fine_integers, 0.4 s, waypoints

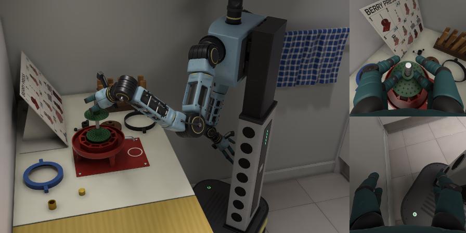R 44 -188 489, -51 -47 -72, -56 82 -13, 112, tips 19 -66 131, 19 66 131, -19 66 131, -19 -66 131. L 347 564 1068, 78 -21 -59, -25 -97 1, 30, tips 19 23 131, 19 -23 131, -19 -18 131, -19 18 131. Base. Camera -548 1636 1857, 40 -76 -52, -88 -48 3
4418,-18813,48924,6552,-23277,4384,11170,1857,-6587,13115,1857,6572,13121,-1857,6571,13121,-1857,-6572,13120,34692,56407,106798,26741,-3405,13632,2975,1857,2307,13142,1857,-2288,13111,-1857,-1786,13111,-1857,1803,13134,0,0,0

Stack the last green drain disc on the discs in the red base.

4437,-18812,48916,6551,-23272,4388,11170,1857,-6583,13116,1857,6567,13123,-1857,6567,13123,-1857,-6567,13123,34627,56395,101217,26774,-3410,13588,2983,1857,2303,13146,1857,-2279,13116,-1857,-83,12419,-1857,71,12427,12,-3,-2
